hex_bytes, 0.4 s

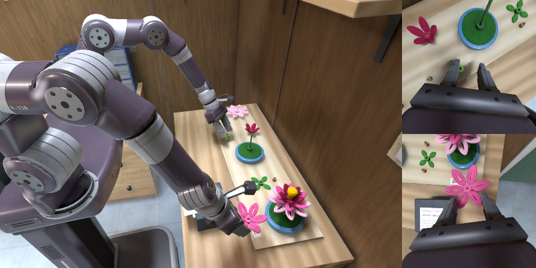R 72 567 320, 44 87 20, 40 0 -91, 57. L 79 615 761, 43 86 -27, -52 0 -85, 42. Base. Camera 699, -3 63 77, 100 5 0

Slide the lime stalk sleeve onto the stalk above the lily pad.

80080080080080080074D7FE8038278008008008D2800800800
